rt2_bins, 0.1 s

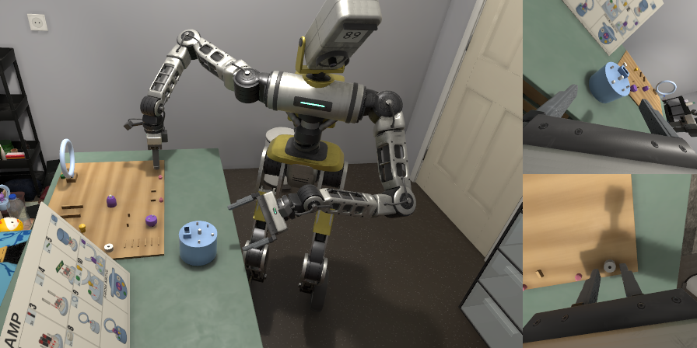R 148 -521 46, 0 0 -100, -89 -45 0, 36. L 457 -125 98, 39 -83 -40, -62 -56 55, 110. Base. Camera 1208 40 798, -82 -13 -56, -22 97 9

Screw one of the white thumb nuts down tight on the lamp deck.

0 128 128 128 128 128 128 172 135 109 130 131 99 117 0 128 128 128
